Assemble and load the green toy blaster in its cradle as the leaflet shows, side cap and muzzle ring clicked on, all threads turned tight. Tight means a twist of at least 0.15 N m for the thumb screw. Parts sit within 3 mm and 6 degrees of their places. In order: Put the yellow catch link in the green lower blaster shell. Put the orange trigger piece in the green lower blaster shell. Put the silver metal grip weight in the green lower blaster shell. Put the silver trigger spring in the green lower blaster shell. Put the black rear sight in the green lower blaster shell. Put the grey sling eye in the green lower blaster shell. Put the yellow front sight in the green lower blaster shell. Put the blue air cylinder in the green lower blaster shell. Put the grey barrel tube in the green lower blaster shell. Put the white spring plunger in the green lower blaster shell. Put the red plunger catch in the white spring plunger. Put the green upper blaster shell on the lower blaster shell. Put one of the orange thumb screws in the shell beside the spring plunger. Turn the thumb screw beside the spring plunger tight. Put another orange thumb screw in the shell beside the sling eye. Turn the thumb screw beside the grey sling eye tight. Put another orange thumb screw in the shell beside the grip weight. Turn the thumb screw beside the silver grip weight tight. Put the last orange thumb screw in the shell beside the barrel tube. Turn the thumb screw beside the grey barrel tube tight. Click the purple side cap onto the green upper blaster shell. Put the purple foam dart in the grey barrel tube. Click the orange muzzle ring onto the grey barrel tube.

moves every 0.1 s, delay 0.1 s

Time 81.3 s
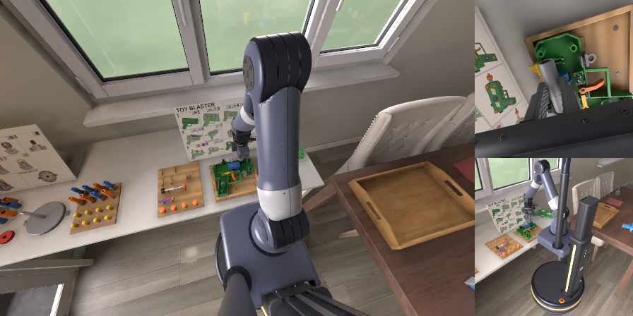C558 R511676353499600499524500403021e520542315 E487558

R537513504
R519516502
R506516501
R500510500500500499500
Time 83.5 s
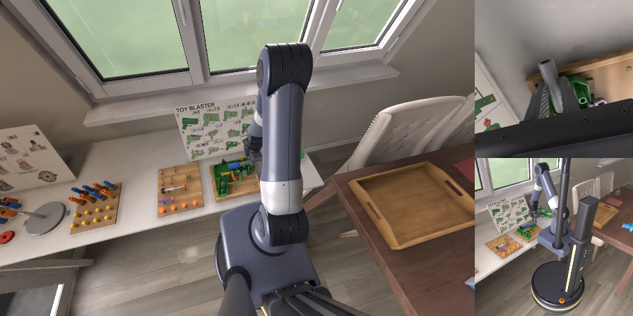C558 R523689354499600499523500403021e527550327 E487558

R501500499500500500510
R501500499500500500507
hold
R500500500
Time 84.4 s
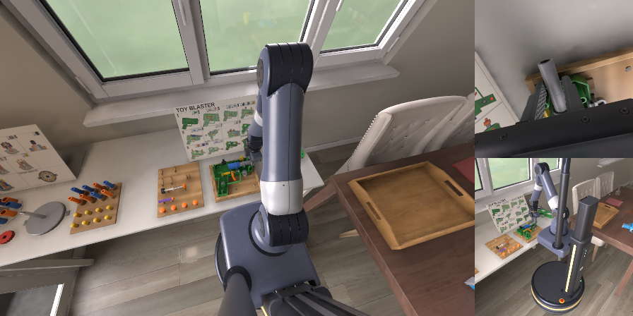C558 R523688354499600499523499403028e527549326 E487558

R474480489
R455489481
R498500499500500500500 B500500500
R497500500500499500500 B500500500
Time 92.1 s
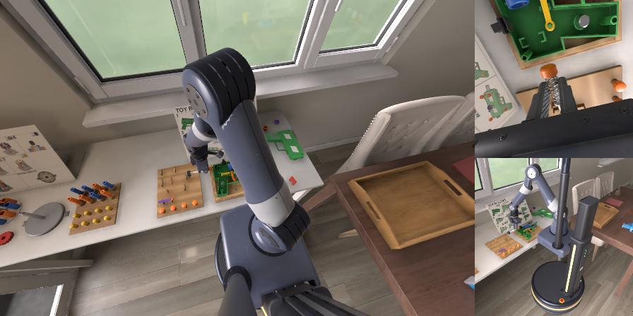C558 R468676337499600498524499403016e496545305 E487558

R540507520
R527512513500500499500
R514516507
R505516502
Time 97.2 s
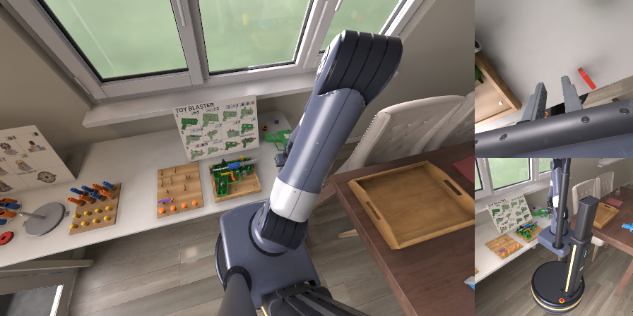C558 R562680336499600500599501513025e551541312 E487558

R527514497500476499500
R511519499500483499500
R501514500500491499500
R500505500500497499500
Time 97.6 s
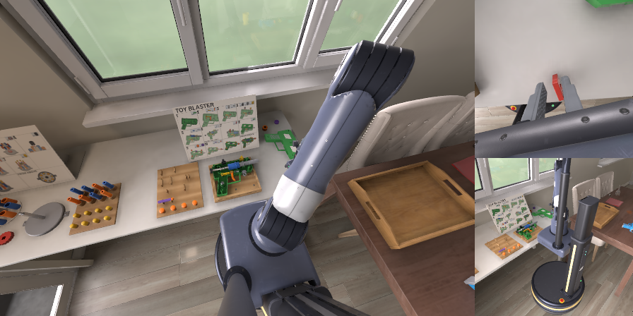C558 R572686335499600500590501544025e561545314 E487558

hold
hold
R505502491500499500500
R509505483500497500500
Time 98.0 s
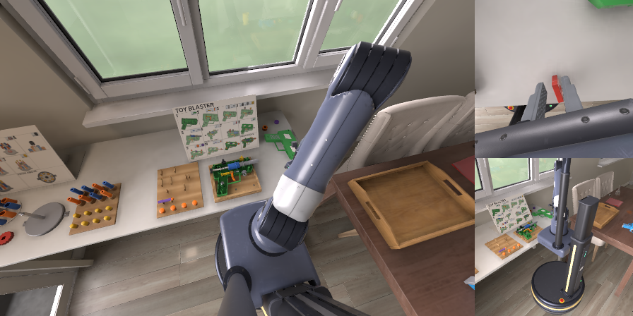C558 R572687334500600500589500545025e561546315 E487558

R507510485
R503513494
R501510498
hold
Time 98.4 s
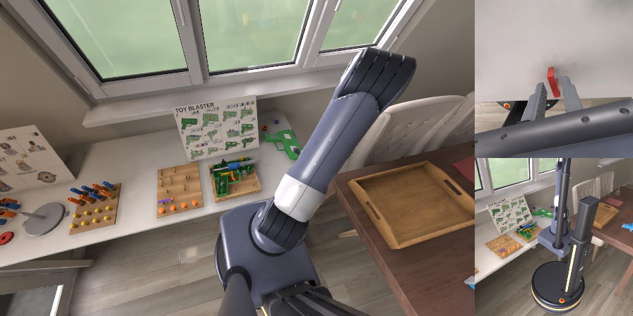C558 R574691329499600500588501547025e566549316 E487558

hold
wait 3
R499500499
hold
hold
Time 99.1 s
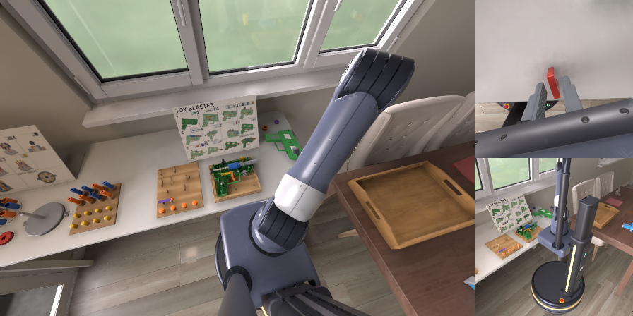C558 R574692329499600500588501547025e567550317 E487558

hold
R500500500500500500474
hold
hold
hold
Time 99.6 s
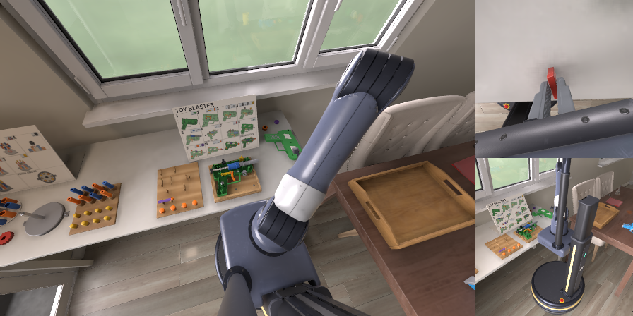C558 R574692329499600500588501547010e567550317 E487558

hold
hold
R500494500
R500485499
R499472499
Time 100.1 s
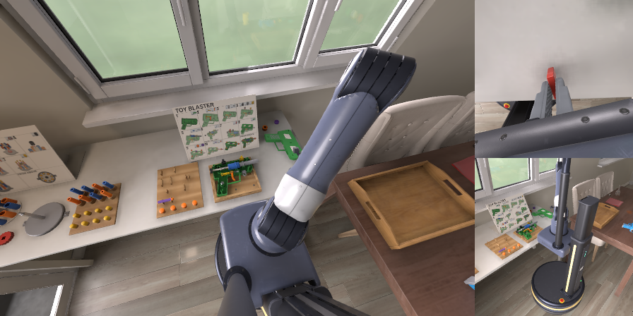C558 R574690329499600500588501547009e566549316 E487558

R498460499500502500500
R487459501500503500500
R467469505500503500500
R450482508500503500500
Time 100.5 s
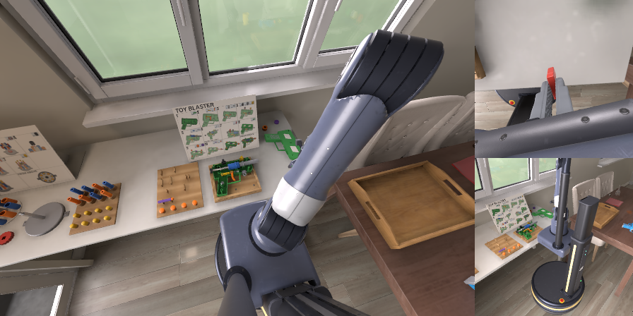C558 R570675330500600500590500545009e557538304 E487558

R441493509500504501500
R440499509500504501500
R440500509500504501500
R439500508500503501500
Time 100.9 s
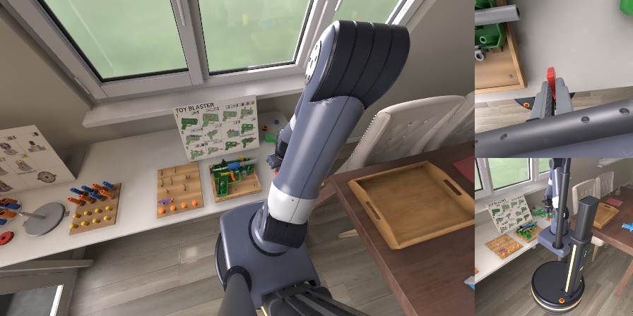C558 R546672334501600499592499539009e542535302 E487558

R439500508500503501500
R438500509500504502500
R438500509500504502500
R438500509500504501500
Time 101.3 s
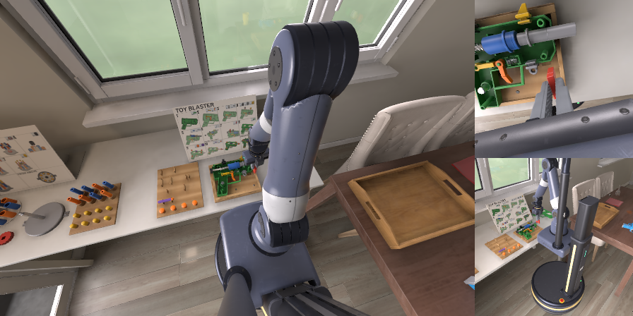C558 R520671337501600499594500534009e528535304 E487558

R439500509500504501500
R438500509500503501500
R439500508500503501500
R448505507500504501500
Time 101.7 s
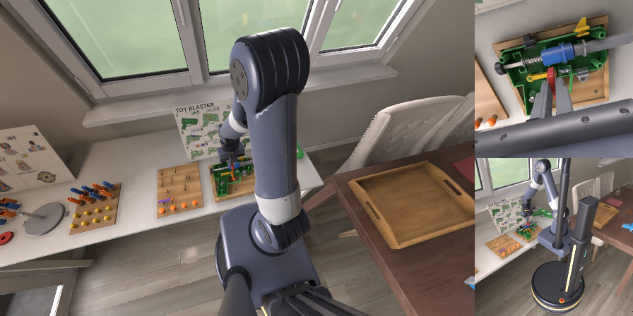C558 R494671341501600499596499529009e515538305 E487558

R462512506500505501500
R477517504
R491518501500501501500
R499513500500501501500
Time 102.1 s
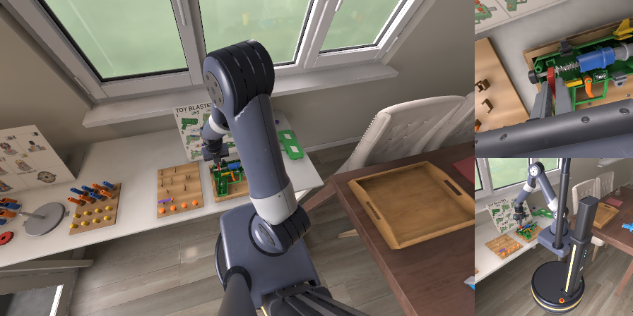C558 R480677343501600499597499524009e504543309 E487558

R501506500
hold
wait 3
R501499500
R502499500
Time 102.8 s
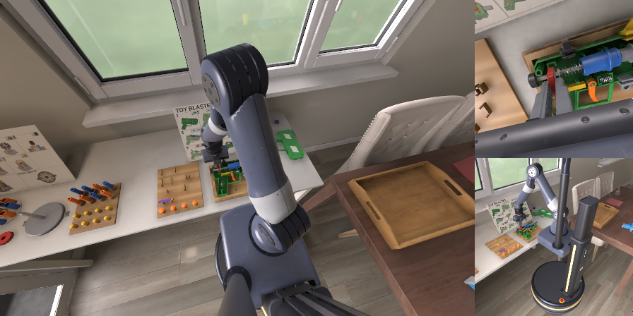C558 R480679343500600499597500524009e502545312 E487558

hold
hold
hold
R500502500
R500504500
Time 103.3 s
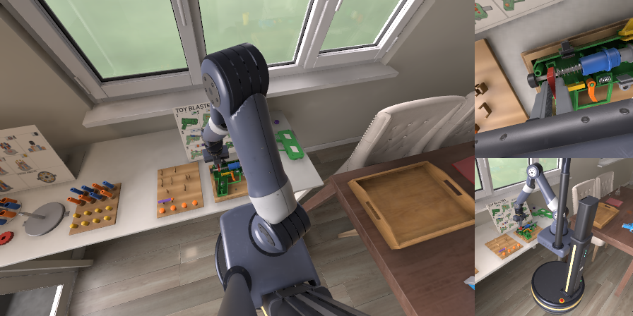C558 R480679343500600499597500524009e503545312 E487558

R501508500
R501510500
R501507500
hold
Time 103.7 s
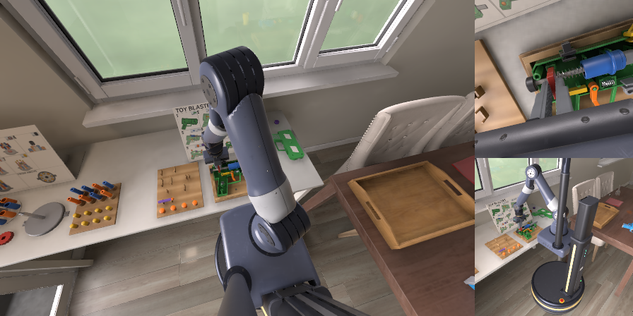C558 R480683343500600499597500524009e501547314 E487558

R501500499
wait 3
R501505499
R501511500
R500508500
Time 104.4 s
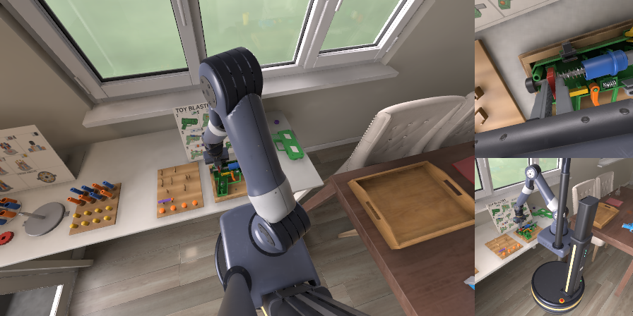C558 R480685343500600499597500524009e500549316 E487558

R500502500
hold
hold
R501499499500500500510
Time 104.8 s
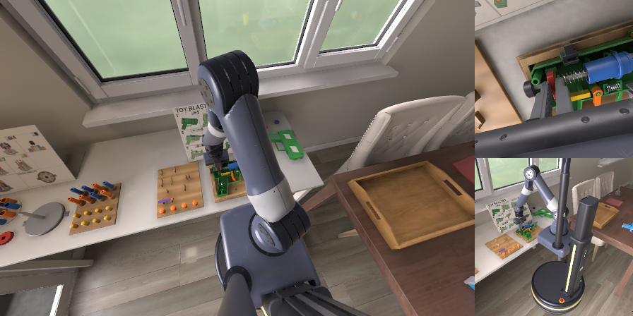C558 R480687343500600499597500524009e499550316 E487558

R501499499500500500507
hold
hold
hold
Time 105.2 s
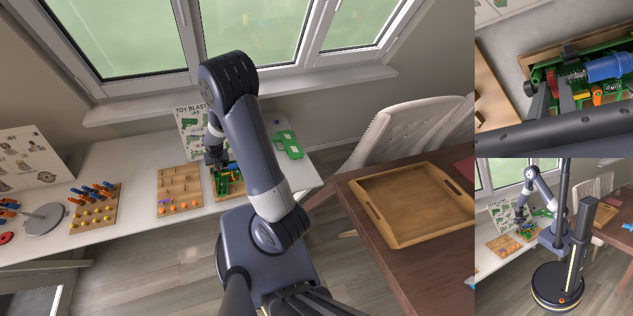C558 R480686343500600499597500524016e499550316 E487558

hold
R501490500
R504481501500500500540
R518482509501500500540
R534488518500500500540
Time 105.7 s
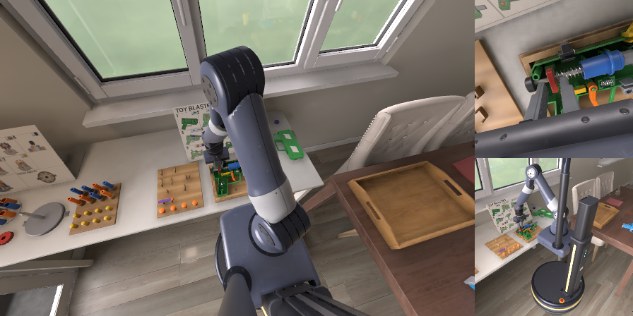C558 R481681344500600499597500524025e502547314 E487558

R546494525500500500540
R553498528500500500540
R557500530500500500540
R559500531500500500540
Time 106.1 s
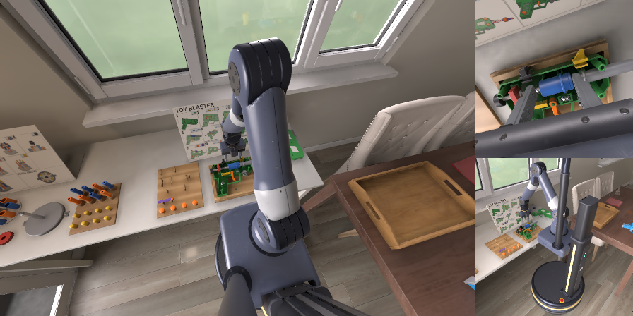C558 R501679355500600499597501524061e513545318 E487558

R557500530501500499532
R557500530
R557500530
R557500530
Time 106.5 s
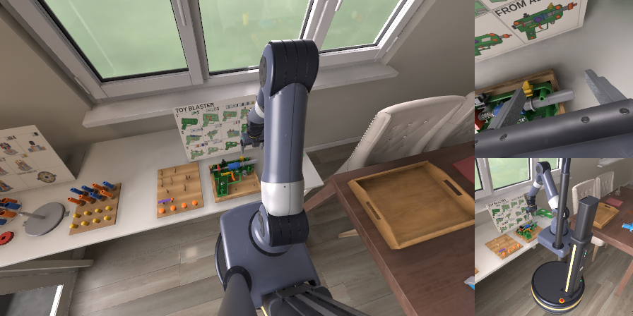C558 R526679368499600500597501524097e528548324 E487558

R557500530
R557500530
R558500531
R556500530
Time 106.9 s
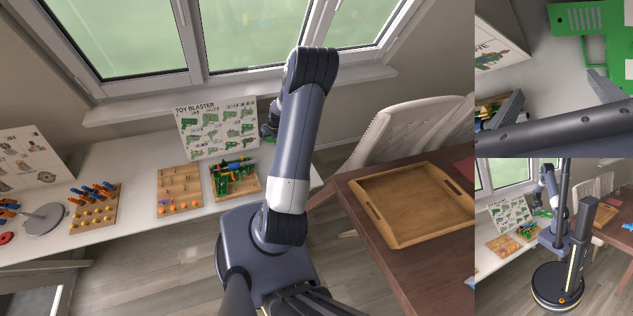C558 R553680383499600500597501524098e545555331 E487558

R557500530
R555501529
R547507525
R538515520
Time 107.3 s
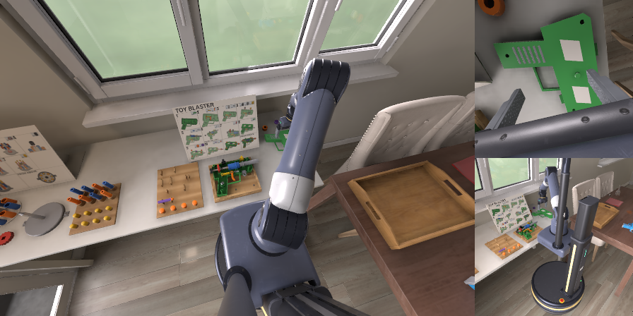C558 R574680394499600500597501524098e555562335 E487558

R522521511
R507522503
R499512500
hold
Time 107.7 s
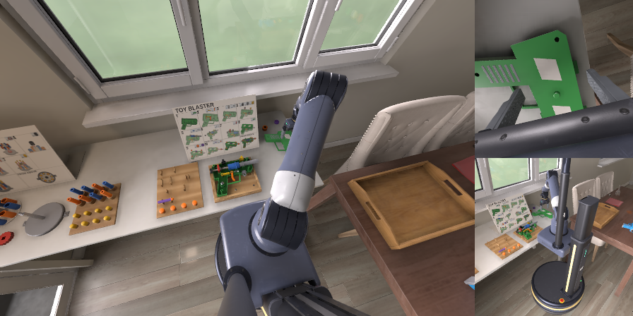C558 R582689399500600500597501524098e561572340 E487558

R499500499
hold
R500500498
R500503493
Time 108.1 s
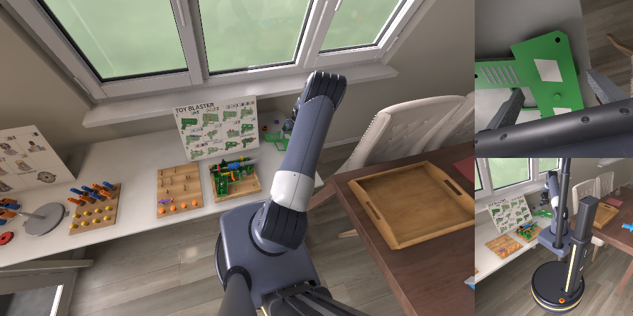C558 R582690398500600500597500524098e561572340 E487558

R501507487
R501510485
R501512486
R500513491
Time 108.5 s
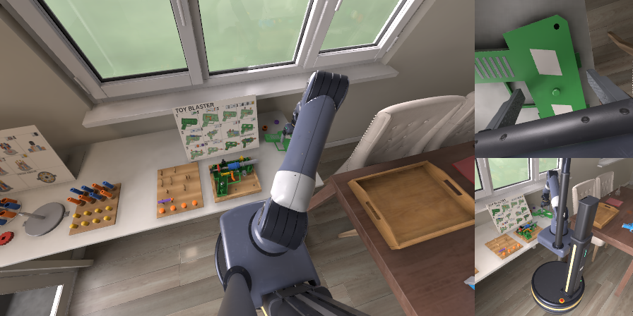C558 R582693394500600500597500524098e562572340 E487558

R500512496
R500507499
hold
hold
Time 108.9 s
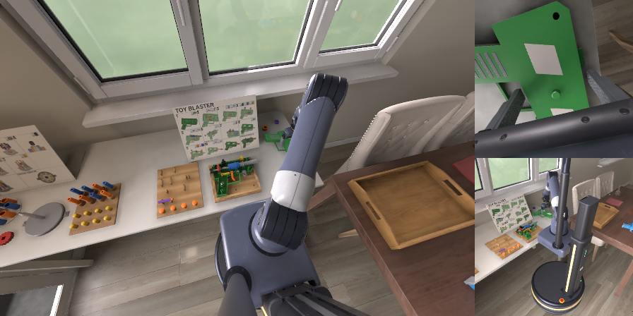C558 R582697392500600500597500524098e563574341 E487558

hold
hold
hold
R499499498
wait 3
R500499500500500500475
hold
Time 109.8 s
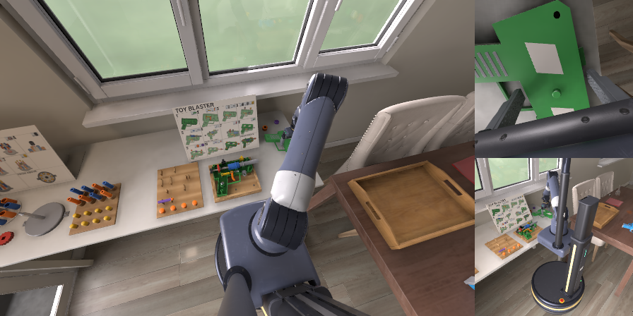C558 R582697392500600500597500524098e563574341 E487558

hold
hold
hold
hold
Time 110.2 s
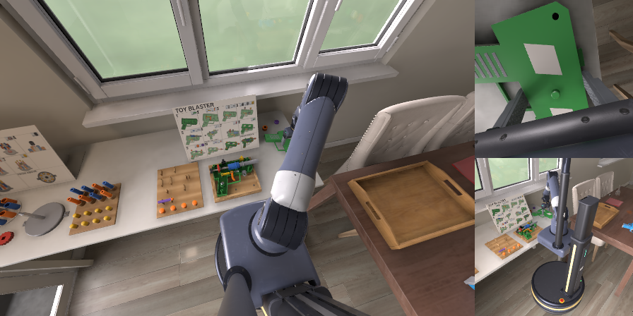C558 R582697392500600500597500524082e563574341 E487558

R500494499
R500485499
R500472499500496500500
R500459498500490500500
R503458486500485500500
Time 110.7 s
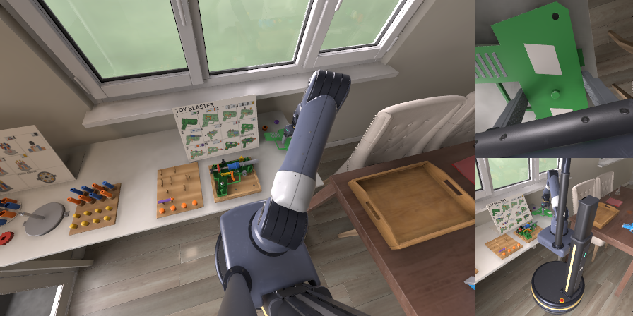C558 R582689392500600500596500528082e561566336 E487558

R508469467499481500500
R505481452499479500500
R496492447500478500500
R478497452500478500500
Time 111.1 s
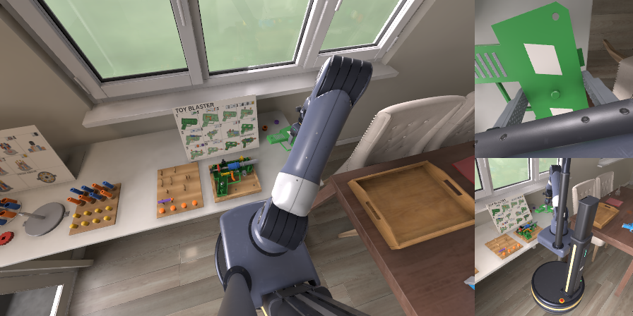C558 R583677377500600500584500554082e560553324 E487558

R459499466499480500500
R446499478499481500500
R442500483499481500500
R442499485499482501500
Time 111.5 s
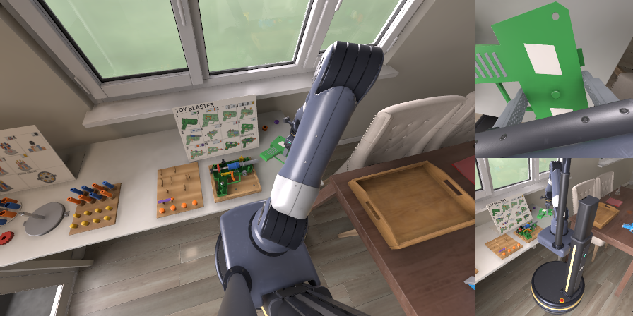C558 R568677364500600500566500575082e553547320 E487558

R441499485500482501500
R440499484500482501500
R442499484500482501500
R442499485500481501500
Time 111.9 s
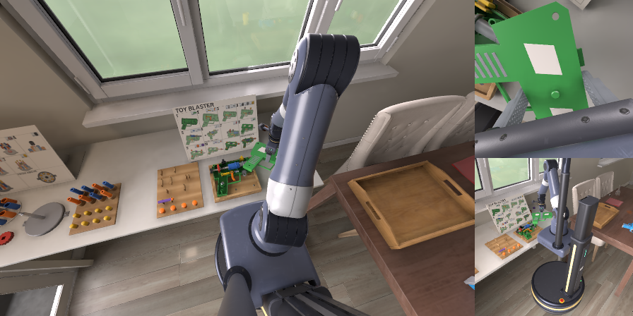C558 R543677357501600499543500590082e539543318 E487558

R441499484499480501500
R441499484499477501500
R441499485500475501500
R444499486500475501500
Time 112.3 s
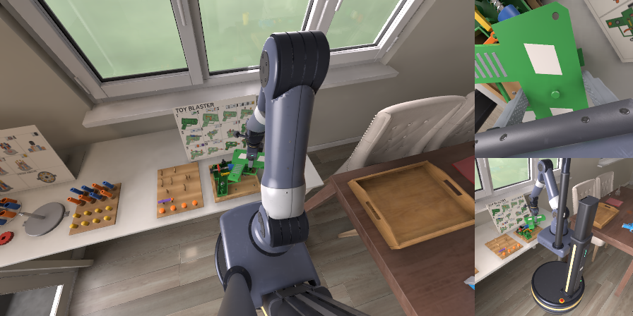C558 R518677351501600499513501599082e525541315 E487558

R449499487499477501500
R463503490499483501500
R479510495500490501500
R491511499500496501500
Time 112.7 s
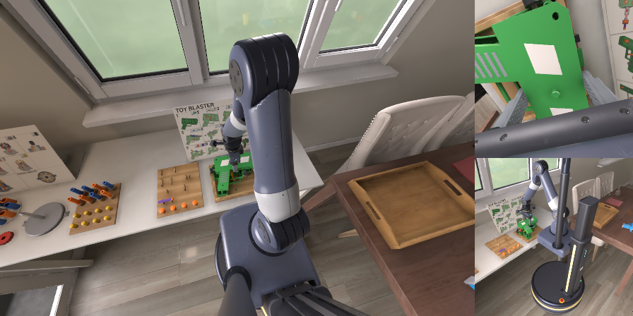C558 R498677345501600499480502598082e513542312 E487558

hold
hold
hold
hold
